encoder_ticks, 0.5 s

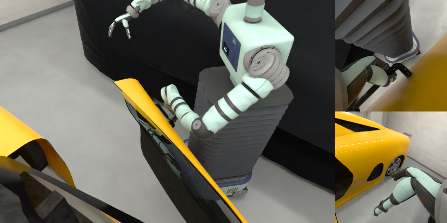R joints 60 83 -45 112 -131 65 -116, 559 -278 1027, 15 46 -87, 94 -35 -2, 81, tips 13 -10 103, 18 89 104, 3 90 105. L joints 47 17 -72 88 79 -99 -51, 345 10 670, 46 18 -87, 81 32 49, 0, tips 13 -41 101, 18 -46 104, 5 -40 103. Torso joints 234. Camera 534 815 1608, -15 -68 -72, -98 17 5
2728,2990,1537,3317,562,2783,723,81,13,-10,103,18,89,104,3,90,105,2587,2240,1228,3050,2952,924,1463,0,13,-41,101,18,-46,104,5,-40,103,234

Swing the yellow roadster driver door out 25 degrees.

2727,2991,1537,3319,561,2782,725,81,13,-10,103,18,89,104,3,90,105,2588,2237,1226,3054,2962,918,1468,0,14,-45,99,17,-42,103,5,-39,103,235
